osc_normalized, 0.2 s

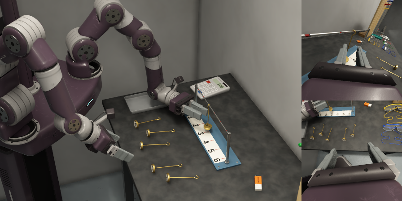R 364 -75 221, 41 54 -73, 82 -57 5, 94. L 465 339 92, 97 -24 -4, -23 -97 12, 30. Camera 1017 -1050 1288, -39 70 -60, 89 46 -3

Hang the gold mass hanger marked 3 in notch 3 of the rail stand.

[0.001, 0.002, 0.000, 0.000, 0.000, 0.000, -1.00, -0.116, -0.079, 0.039, 0.042, 0.133, -0.018, 0.30]
